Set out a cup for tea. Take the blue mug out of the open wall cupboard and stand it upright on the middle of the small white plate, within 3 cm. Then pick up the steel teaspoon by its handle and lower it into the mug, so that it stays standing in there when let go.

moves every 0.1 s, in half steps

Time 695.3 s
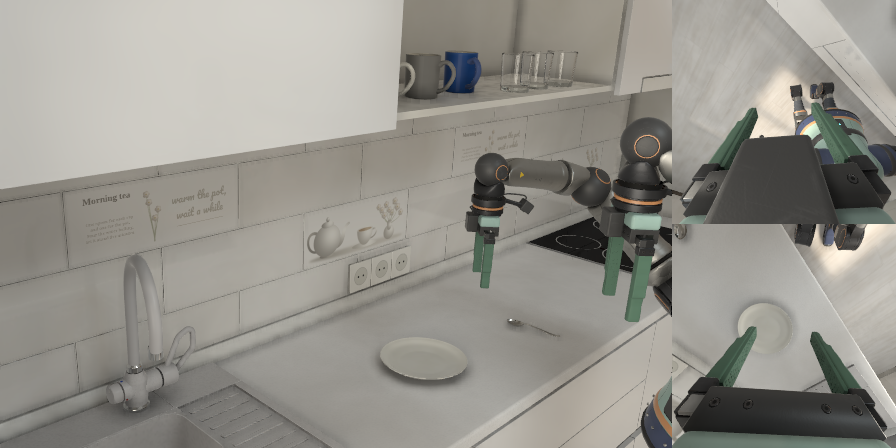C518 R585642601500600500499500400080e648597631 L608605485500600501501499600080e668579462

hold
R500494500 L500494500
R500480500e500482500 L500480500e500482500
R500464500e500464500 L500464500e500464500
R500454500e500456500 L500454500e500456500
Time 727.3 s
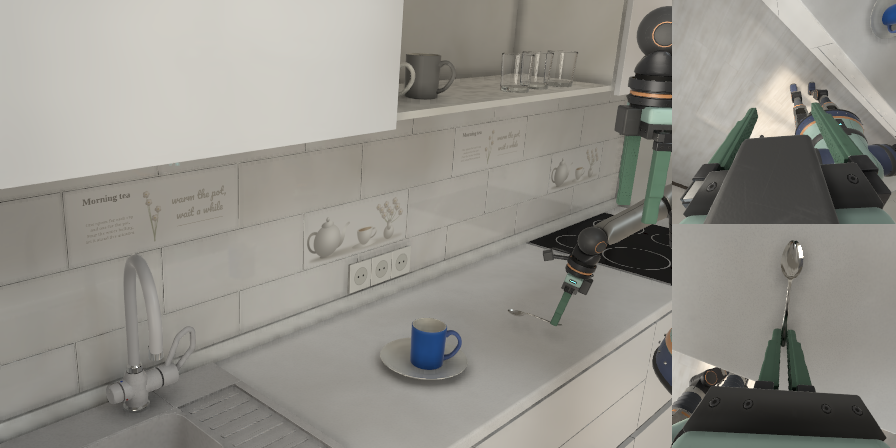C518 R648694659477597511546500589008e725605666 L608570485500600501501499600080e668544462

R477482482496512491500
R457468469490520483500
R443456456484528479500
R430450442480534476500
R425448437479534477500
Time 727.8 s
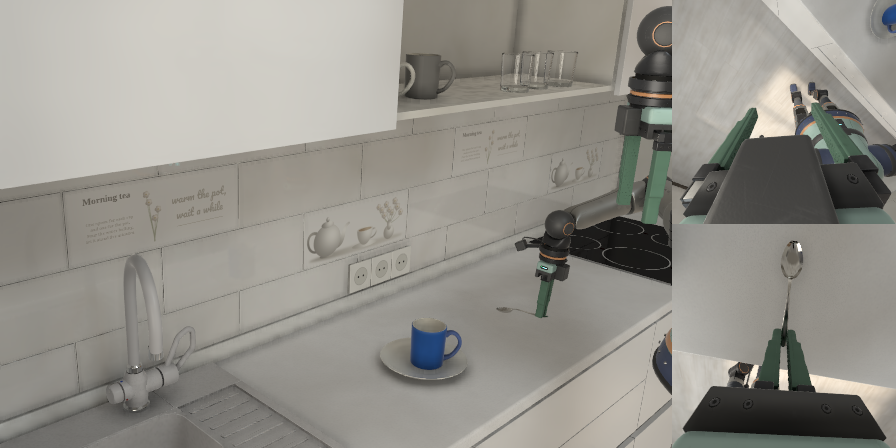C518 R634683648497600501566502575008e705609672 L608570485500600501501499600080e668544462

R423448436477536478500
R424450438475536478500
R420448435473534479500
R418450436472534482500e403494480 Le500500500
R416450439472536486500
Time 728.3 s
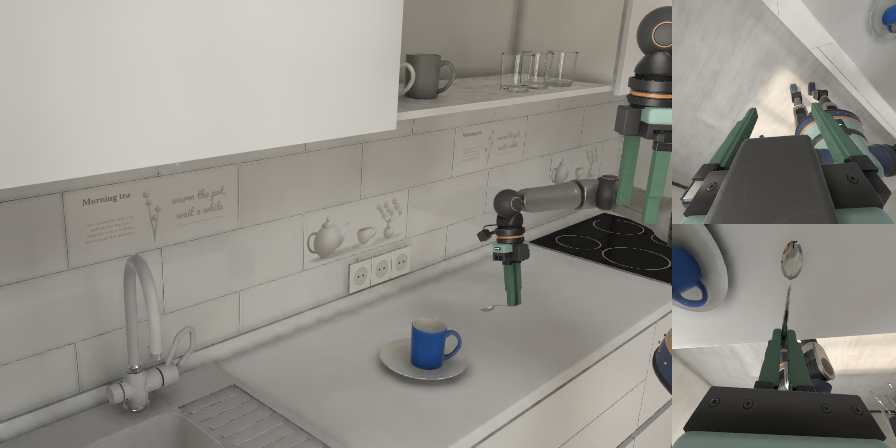C518 R612669631512596474588502548008e674610670 L608570485500600501501499600080e668544462

R411448439470538487500
R415452442469536490500
R413454443470536492500
R409454445469536494500
R405454446467536495500e448500468
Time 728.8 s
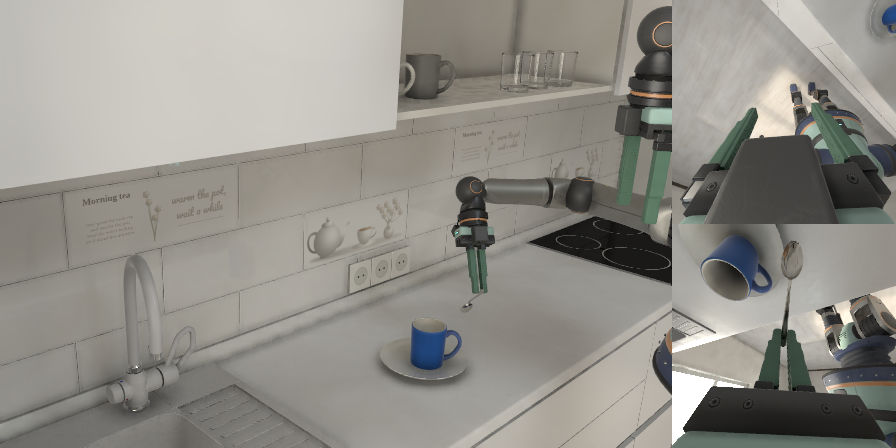C518 R587656616506583444599503515008e655610662 L608570485500600501501499600080e668544462

R404456449466536498500e456500470
R402458452468536501500e457504467
R405466455469534503500e462508469
R412476461470532502500
R435490472479524503500
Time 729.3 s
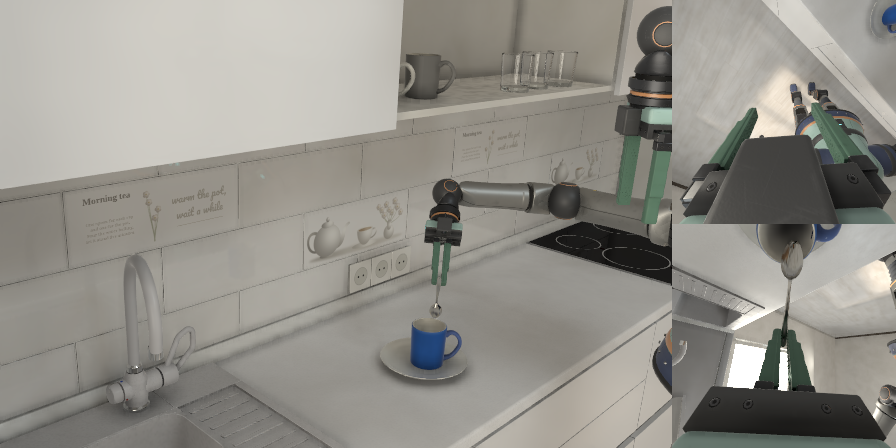C518 R562647604485563424598503483008e643612653 L608570485500600501501499600080e668544462

R457496482486516504500
R481498491495508502500
R495500498
hold
R501500502500500500500
R501502502
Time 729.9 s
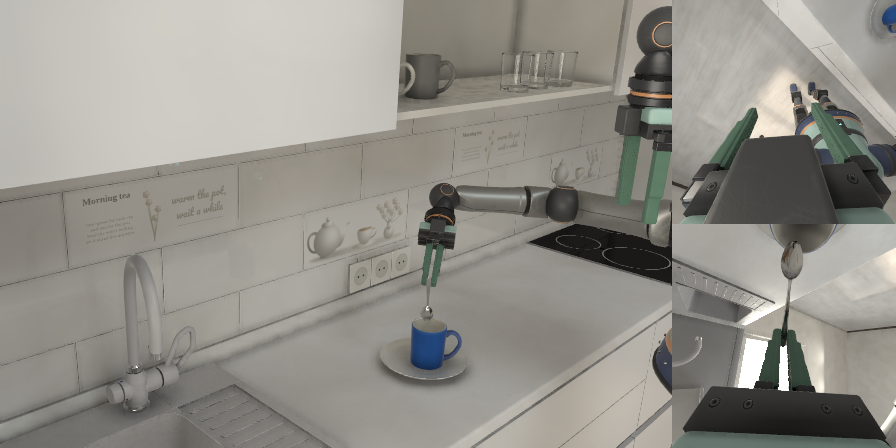C518 R558647602480560423597504478008e641613651 L608570485500600501501499600080e668544462

R501510502
R500524504
R502546510
R504566514
R503574516
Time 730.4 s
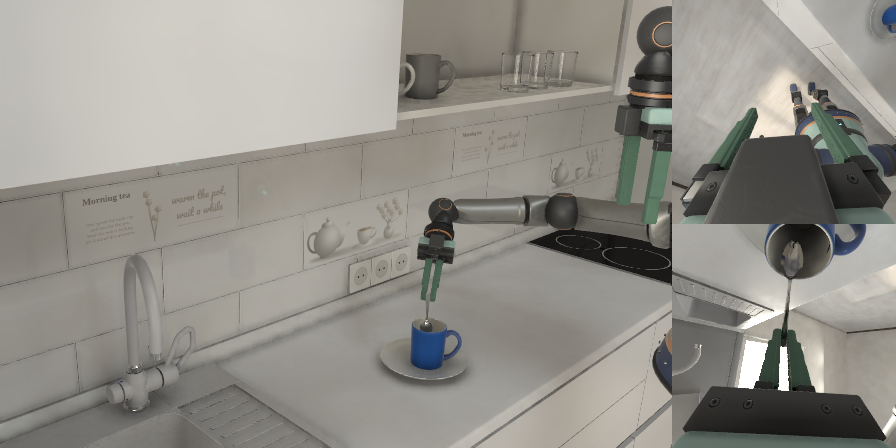C518 R558658604480560423597504478008e642618651 L608570485500600501501499600080e668544462

R502574514
R503562512e500520496
R501548508
R501530506
R501516502
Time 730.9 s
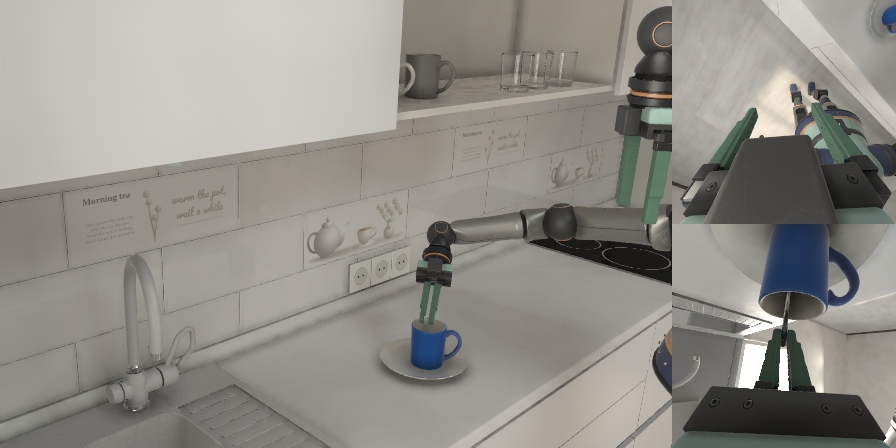C518 R559672607480560422597504478008e641624649 L608570485500600501501499600080e668544462

R501506502500502500500
hold
hold
hold
R500500500500500500526
hold
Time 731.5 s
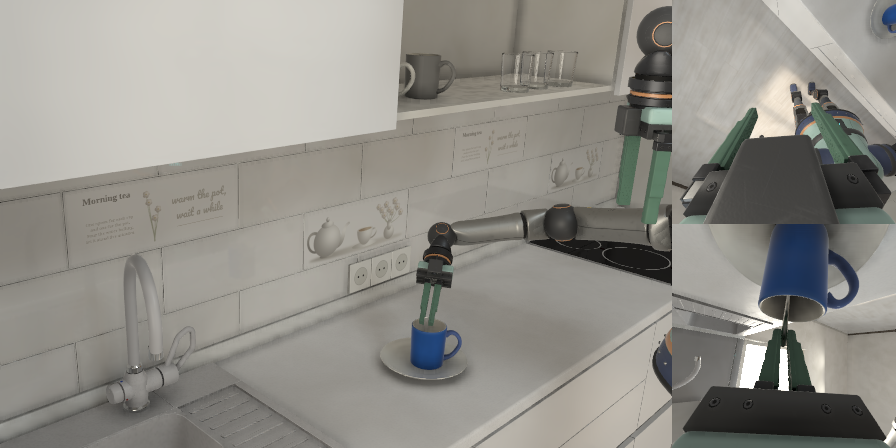C518 R559672607479560423597504477008e642624650 L608570485500600501501499600080e668544462

hold
hold
hold
hold
R500498500
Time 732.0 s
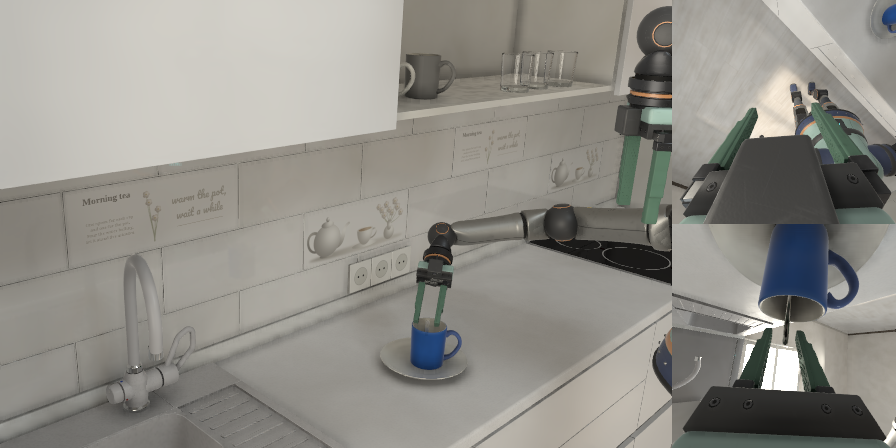C518 R559672607479560423597504477034e642624650 L608570485500600501501499600080e668544462

R501490508
R505480520
R509460535
R512444547
R513434549
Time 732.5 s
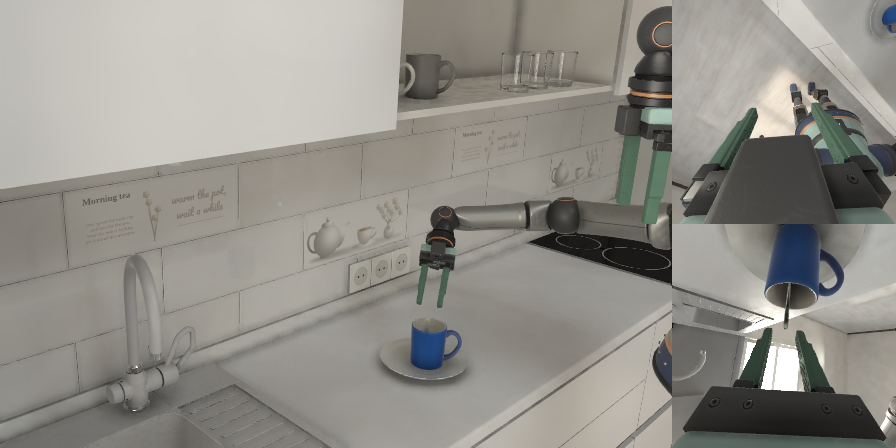C518 R561664614479560423597504477034e644621653 L608570485500600501501499600080e668544462

R511434543
R508450532
R505466520
R501484508
hold
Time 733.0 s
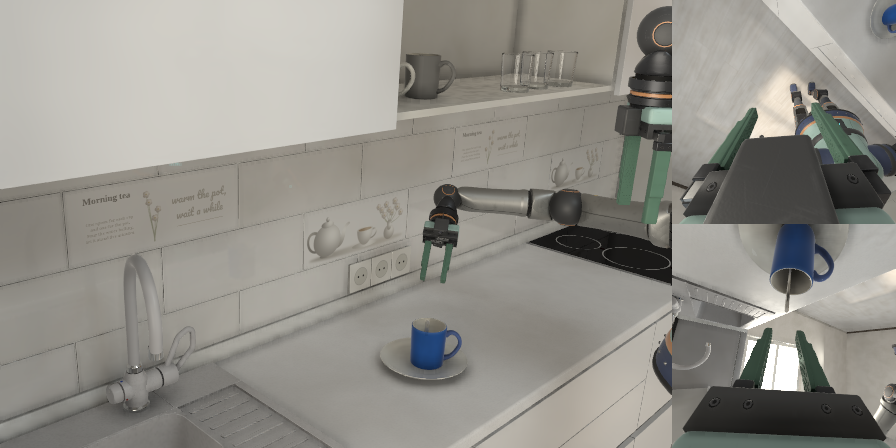C518 R563652622479560423597504477034e646616655 L608570485500600501501499600080e668544462

hold
R499500498
hold
hold
hold
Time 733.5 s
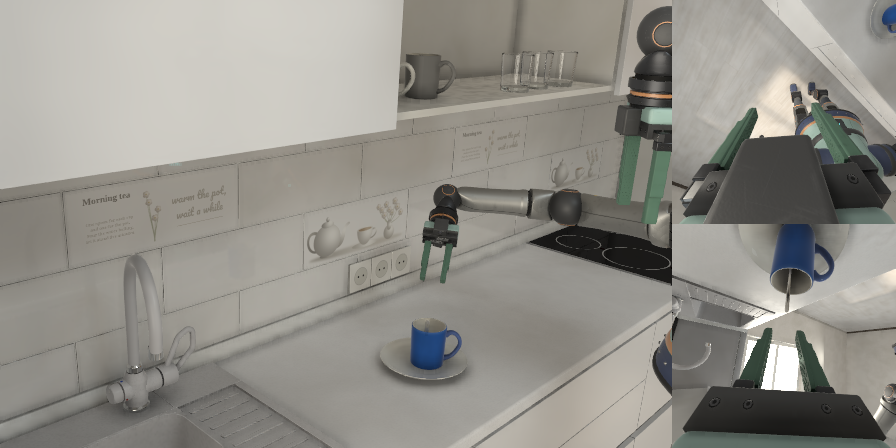C518 R563652622479560423597504477034e645616655 L608570485500600501501499600080e668544462

hold
hold
hold
hold
hold
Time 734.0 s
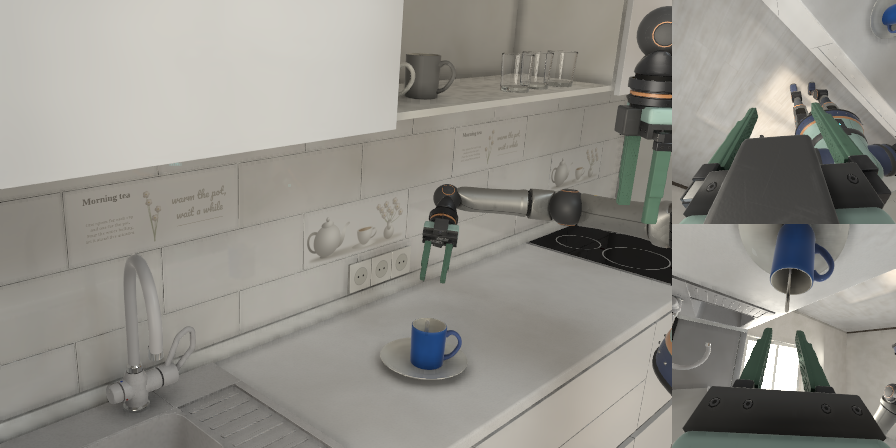C518 R563652622479560423597504477034e645616655 L608570485500600501501499600080e668544462

done
